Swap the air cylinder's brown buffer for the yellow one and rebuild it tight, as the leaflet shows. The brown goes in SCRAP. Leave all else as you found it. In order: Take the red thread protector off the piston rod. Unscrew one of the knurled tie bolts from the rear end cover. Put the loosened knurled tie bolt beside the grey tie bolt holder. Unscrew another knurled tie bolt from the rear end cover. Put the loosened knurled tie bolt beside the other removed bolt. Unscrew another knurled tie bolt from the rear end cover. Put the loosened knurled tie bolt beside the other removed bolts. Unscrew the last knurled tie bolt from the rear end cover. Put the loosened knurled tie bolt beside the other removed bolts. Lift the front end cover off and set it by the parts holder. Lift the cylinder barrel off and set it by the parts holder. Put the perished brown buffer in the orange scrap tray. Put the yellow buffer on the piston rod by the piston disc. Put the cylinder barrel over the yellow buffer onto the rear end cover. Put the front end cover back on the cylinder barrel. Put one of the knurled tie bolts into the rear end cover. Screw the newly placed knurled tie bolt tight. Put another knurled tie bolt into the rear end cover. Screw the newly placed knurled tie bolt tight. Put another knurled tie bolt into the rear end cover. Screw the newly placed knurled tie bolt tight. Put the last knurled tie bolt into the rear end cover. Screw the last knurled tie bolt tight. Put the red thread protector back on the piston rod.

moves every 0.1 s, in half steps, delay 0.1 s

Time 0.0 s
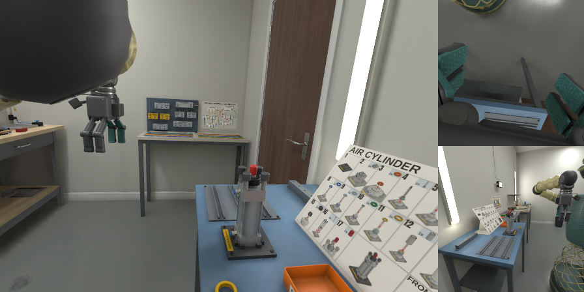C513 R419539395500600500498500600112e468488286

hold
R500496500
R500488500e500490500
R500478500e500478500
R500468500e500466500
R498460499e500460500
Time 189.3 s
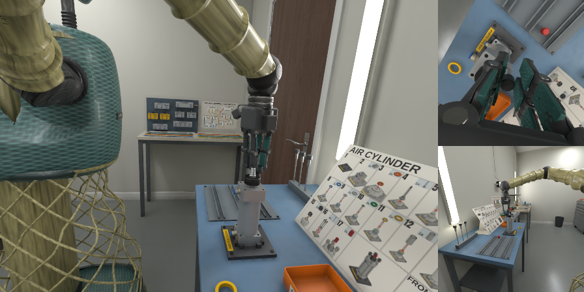C513 R526540378501600500582499557019e448449293

R496498499499478502510
R497498500499492502506
hold
hold
R502500504500524500500
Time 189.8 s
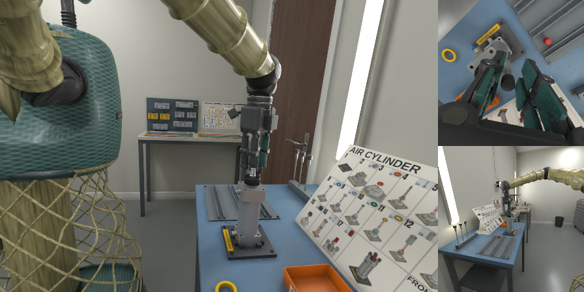C513 R525539378500600500572500570026e447450292

R508500509500564500500
R513500510500592500500e513486516
R515500507500602500500e512486514
R516498502500606500500e510482516
R516498500500606500500
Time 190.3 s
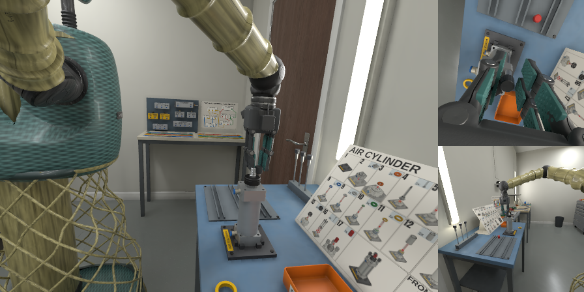C513 R528540379500600500600500496026e450446296

R514500498500606500500
R514498496498604499500
R512498491498606499500
R509498489500604500500
R507500485500604500500
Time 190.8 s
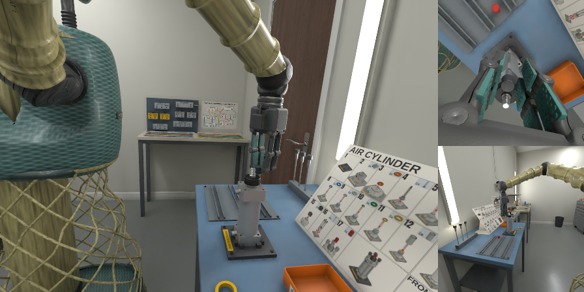C513 R532540378500600500558500419026e451441300

R504498485498606499500
R500498487498606499500
R498498486498604499500
R494498485500604500500
R491498488500600500500e489480504
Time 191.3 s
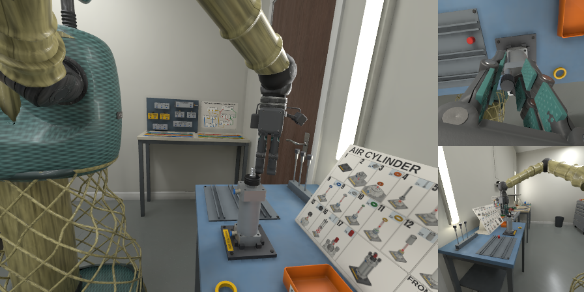C513 R532540373500600500464500407026e449435302

R493500492498570499500
R497500498498534499486
R500498500500512500500
hold
R499500502
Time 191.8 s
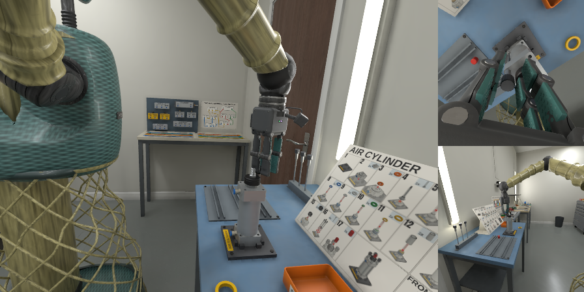C513 R531539372500600500427500432026e447431303

hold
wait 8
R500498503
hold
hold
R504498508500456500500
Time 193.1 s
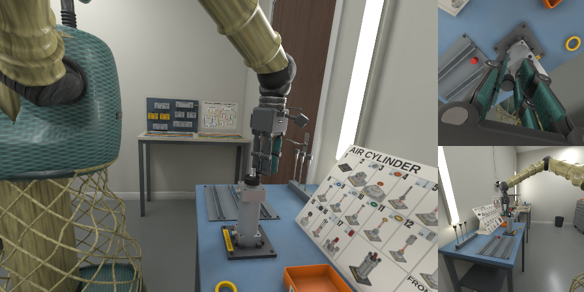C513 R531540372500600500427500431019e448431303

R507498513500412500500
R505498517500396500500
R502498517502396501500
R499498517502396501500
R496498518502394501500
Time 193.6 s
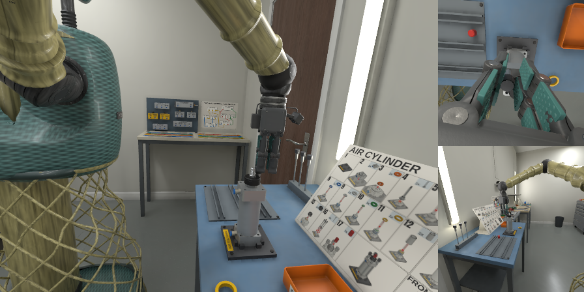C513 R533540375500600500501500400019e450436301

R494498518502394501500
R490498515502396501500
R489498514502396501500
R486498512502394501500
R483498509502394501500
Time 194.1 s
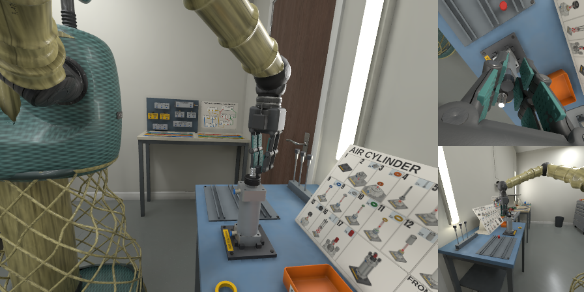C513 R530540379500600499585499447019e451442299

R483498505502396501500
R483498502500396503500
R483498499500396503500
R484498498500398503500
R487498497500418503500
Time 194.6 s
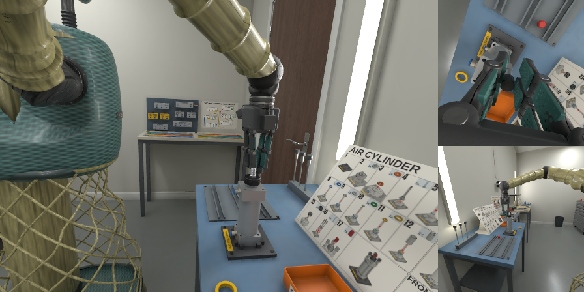C513 R526540379501600500591499542019e449448294

R493498499499452502500
R497498500499478502510
R499498502499492502506
R499498502
hold
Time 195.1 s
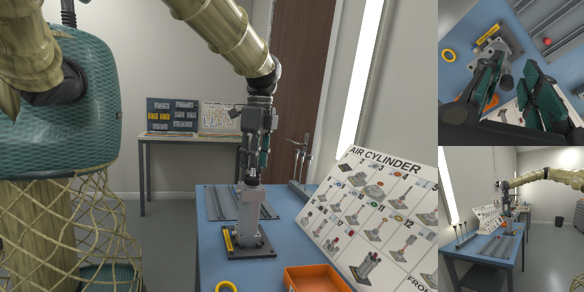C513 R525539378500600500572500570026e448450293

hold
hold
R502500504500524500500
R508500506500564500500
R513498510500592500500e510488513
R515498507500602500500
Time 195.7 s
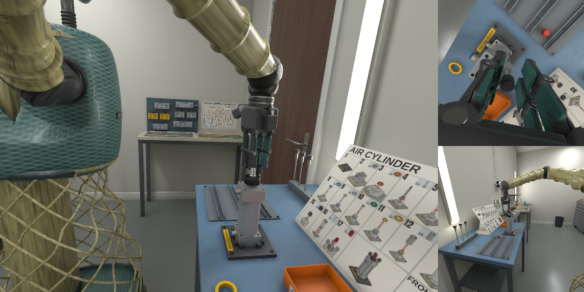C513 R526539379500600500590500544026e449448294

R515500504498604499500
R516500500498606499500
R514498498500606500500
R515498494501606498500
R512498491500604497500
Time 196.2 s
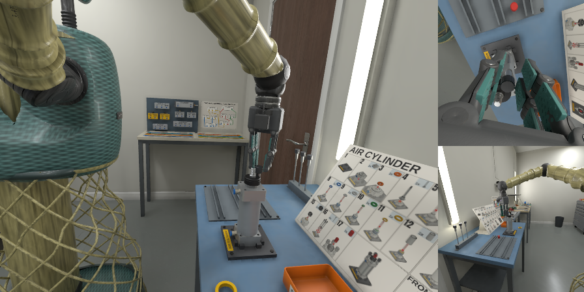C513 R531539379500600500580500440026e451442299

R509500489498604499500
R507500488500604500500
R504498485500606500500
R500498484500606500500
R497498485498606499500e491480505
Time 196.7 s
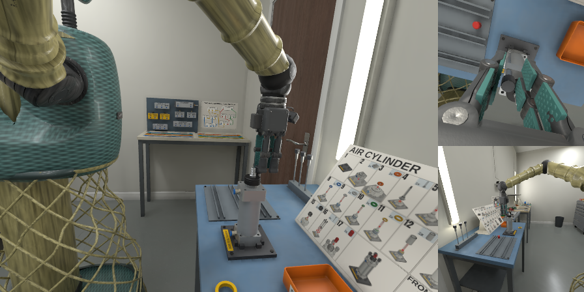C513 R533540375500600500502500400026e450438301

R494498488497604500500
R493498489500598500500
R493500492500570500500
R495500496500534500486
R500498500500512500500
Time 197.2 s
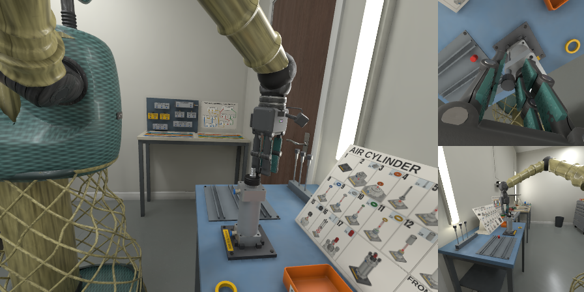C513 R531539372500600500428500431022e448432303

R500500500
hold
hold
hold
R504500508499456502500
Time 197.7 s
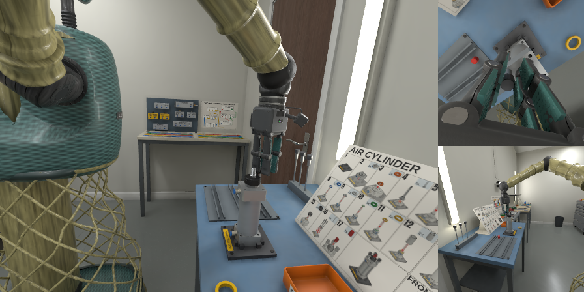C513 R531539372500600501427500432019e447432302

R507500513499412502500
R508500516500396500500
R505500517501394498500
R499500517501394498500
R498500519501394498500
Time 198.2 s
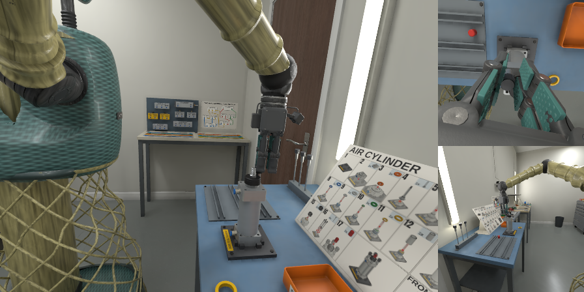C513 R532539375500600500501500400019e450437301

R496500518500396500500
R492500517502394501500
R489500514503394500500
R486500512503394500500
R485500509502396501500
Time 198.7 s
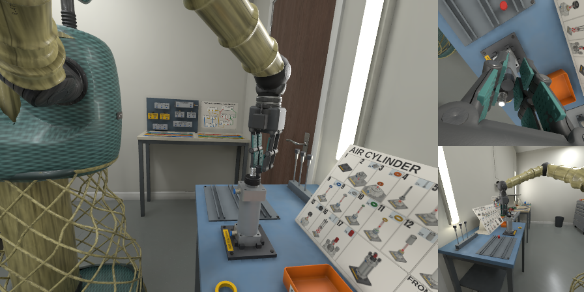C513 R530539379501600499590499456019e451443298

R485500506502396501500
R485500503502394501500
R483500499502396501500
R484500498502398501500
R487500497500418503500
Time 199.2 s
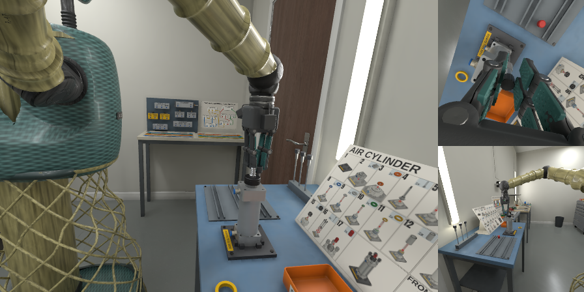C513 R526539379501600500591499542019e449448294

R493500499500450503500
R496500502500478503510
R497500500500492500506
R499498502500498500500
hold
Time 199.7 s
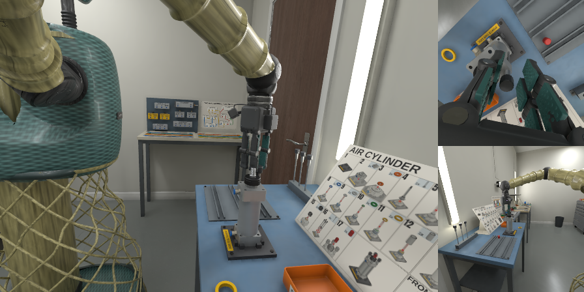C513 R525539378500600500572500570026e448450292

R502498504500524500500
R509500507500564500500
R514500508500592500500e513486516
R515500507500602500500e513486516
R515500504500604500500
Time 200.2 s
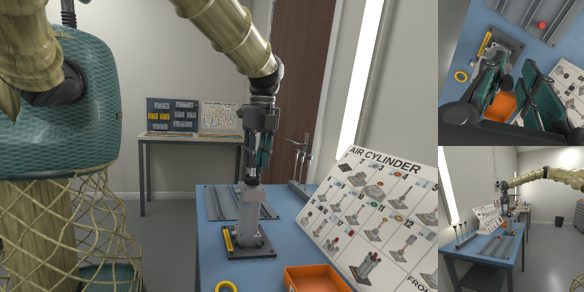C513 R528539380500600500599500515026e450447295

R513498500500604500500
R514498498500606500500
R515500494498606499500
R513498490498606499500
R509498489500604500500
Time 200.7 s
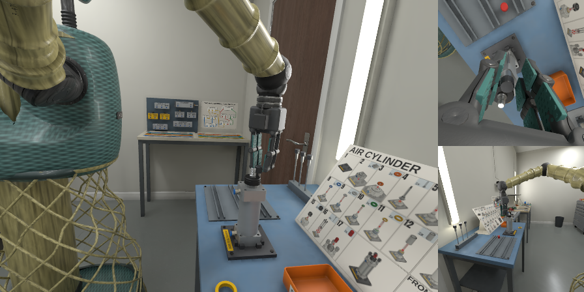C513 R532539378500600500566500425026e451441299

R506500487500604500500
R504500485498606499500
R501498486498604499500
R497498488500604500500
R493498487500606500500e489480504
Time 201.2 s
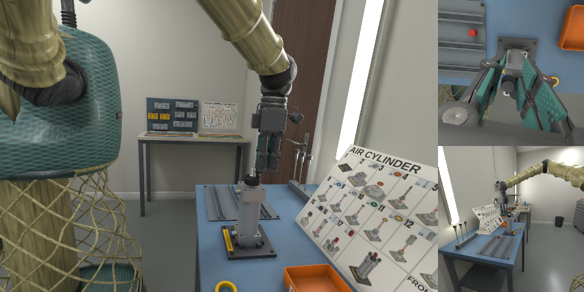C513 R533539374500600500483500402026e450436301

R493498487498598499500e489480504
R495498491498568499500
R497500498500536500486
hold
hold
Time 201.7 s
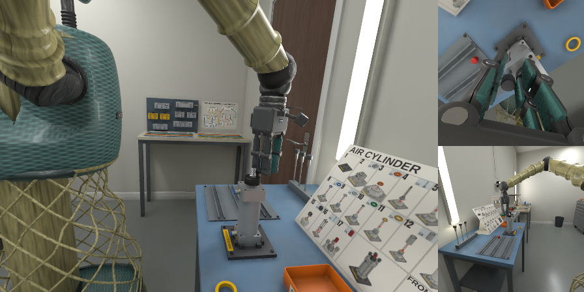C513 R531539372500600500427500431020e448432302

R499498502500500500500
hold
hold
R500498503
hold
hold
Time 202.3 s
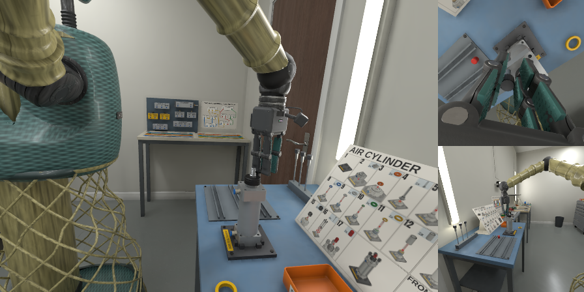C513 R531539372500600500427501432019e447432302

R504498508499456502500
R507498513500412500500
R506498515500396500500
R504498518500394500500
R499498517500396500500
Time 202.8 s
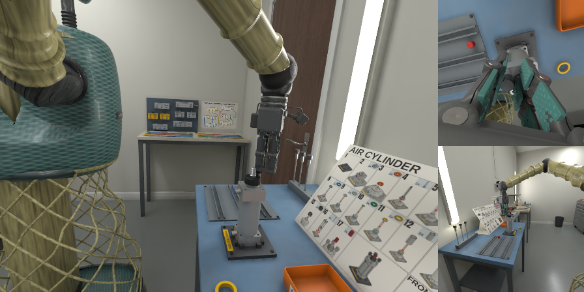C513 R532539374500600500472500404019e449436301

R496498518500396500500
R494498518502396501500
R492498517502394501500
R489498514502396501500
R486498512502396501500
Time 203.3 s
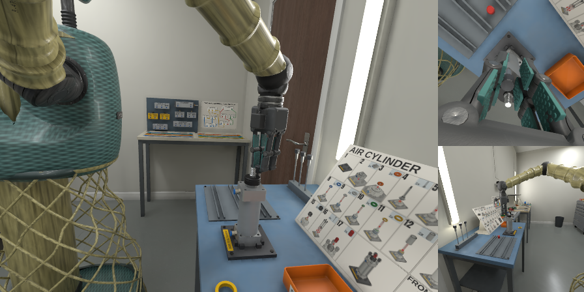C513 R531539378500600499566499425019e451441299

R485498509502394501500
R483498505502394501500
R483498502502396501500
R484498500500396503500
R484498498500400503500
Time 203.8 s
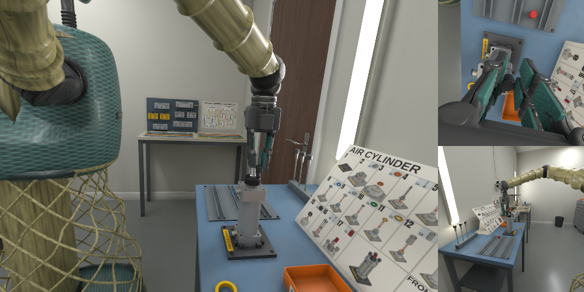C513 R527539379501600500597499524019e449448294

R487498497500418503500
R493498499499452502500
R497498500499478502510
R499498502500492500506
hold
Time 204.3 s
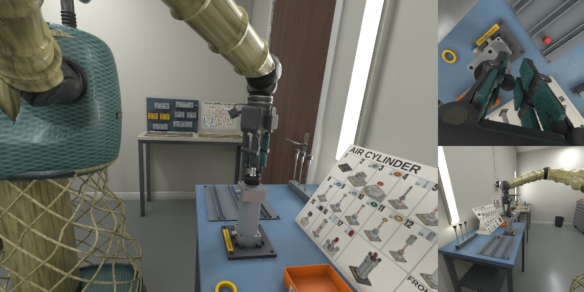C513 R525539378500600500573500569020e448450293

hold
R502500504499524502500
R508500506499564502500e510492510
R513500510500592500500
R515500507500602500500
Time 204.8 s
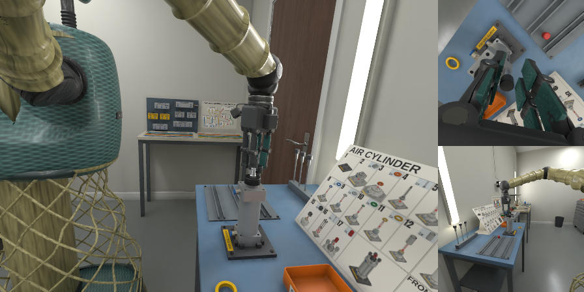C513 R526539379500600500590500544026e449449294

R515498504500604500500
R514498501500606500500
R515498497498606499500
R513500493498606499500
R512500491500606500500
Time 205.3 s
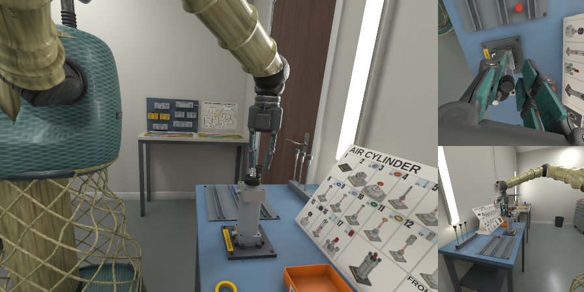C513 R530539379500600500590500457026e451444298

R509500489500606500500
R507498488498604499500
R506498487498604499500e493484505
R501498486498606499500
R497500485500606500500
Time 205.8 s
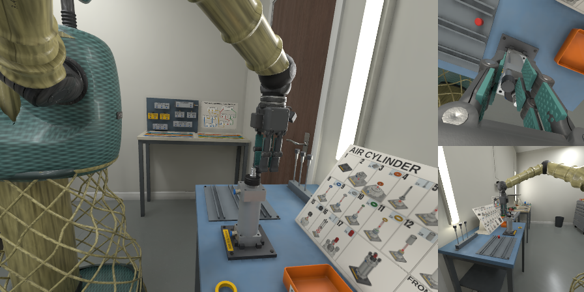C513 R533539375500600500502500400026e450437301

R493498487500604500500
R491500488498600499500
R495498493498568499500
R497498498500534500486
R498498499
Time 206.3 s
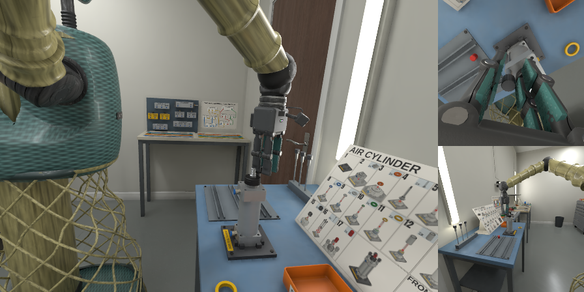C513 R531539372500600500429500429026e448432302

R498500499500502500500
hold
hold
hold
R504500508499456502500
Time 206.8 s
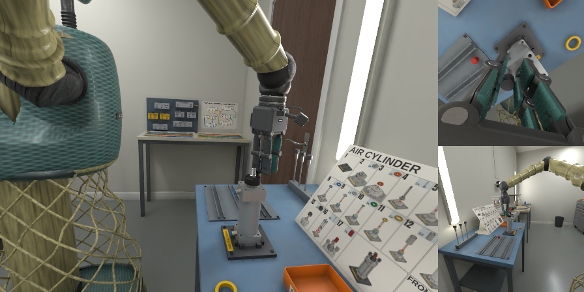C513 R531539372500600500427501431019e447432302

R507500513499412502500
R506500515500396500500
R505500517500394500500
R499500517500394500500
R498500519500394500500
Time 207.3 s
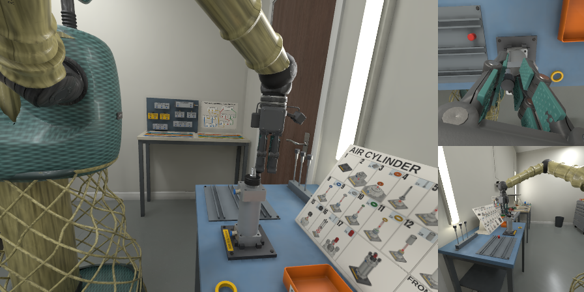C513 R532539375500600500491500400019e450437301

R496500518500394500500
R492500517500394500500
R489500514502396501500
R487500510502394501500
R485500509502394501500
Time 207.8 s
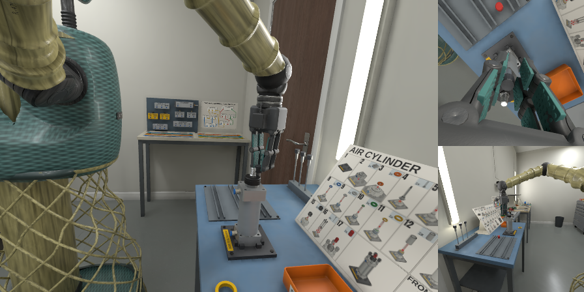C513 R531539378500600499579500438019e451442299

R483500505502396501500
R483500502502396501500
R484500500502396501500
R484500498502396501500
R487500497502420501500
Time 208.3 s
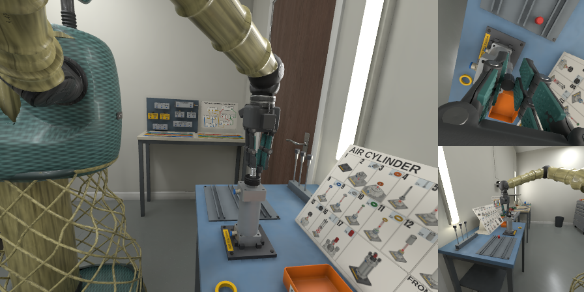C513 R527539379501600500594499534019e449448294

R493500499500452503500
R496500502500478503510
R499500502500494500506
R499500502500500500500
hold
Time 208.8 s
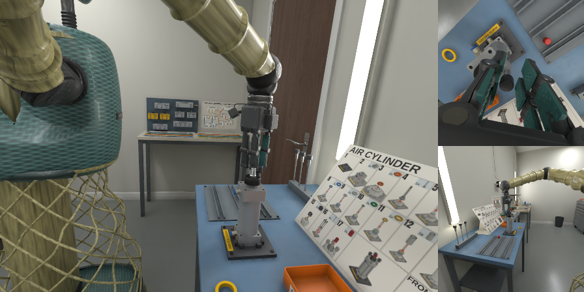C513 R525539378501600500572500569026e448450293

R503498502502522501500
R508498506500564500500
R513498510500592500500e512486514
R514498508500602500500e512486514
R515500504500604500500e510482516
